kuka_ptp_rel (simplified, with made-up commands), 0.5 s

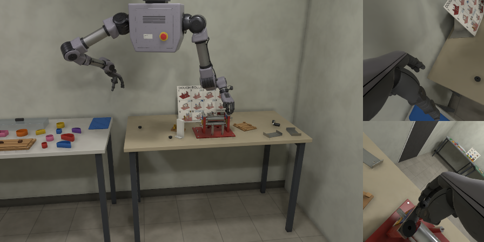R joints 3 11 74 -9 -109 146, 303 -439 163, 0 -1 -100, -87 -49 0, 17, tips 15 32 123, 22 62 125, 5 67 126, -12 43 55, -28 40 51. L joints -44 58 126 27 -35 20, 318 382 306, 1 0 -100, -94 34 -1, 96, tips 15 11 123, 25 -101 126, 5 -104 125, -11 -40 67, -27 -37 60. Torso joints 762. Base. Camera -1744 -384 822, 93 13 -34, 14 -99 0

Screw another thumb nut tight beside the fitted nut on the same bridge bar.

R: PTP_REL {A1 0.15, A2 -0.06, A3 -0.16, A4 -0.05, A5 0.05, A6 0.00}
R: GRIP(23.3)
R: SET_thumb({thumb_x -1.8, thumb_y -11.2, thumb_z 2.3})
R: SET_index({index_x 0.4, index_y 7.2, index_z 0.8})
R: SET_middle({middle_x 0.0, middle_y 10.4, middle_z 2.3})
L: PTP_REL {A1 13.11, A2 -28.95, A3 -7.84, A4 8.84, A5 -15.89, A6 -42.27}
L: GRIP(65.7)
L: SET_thumb({thumb_x 0.0, thumb_y -10.2, thumb_z 0.7})
L: SET_index({index_x -2.2, index_y 17.0, index_z 0.6})
L: SET_middle({middle_x 0.0, middle_y 18.0, middle_z 0.0})
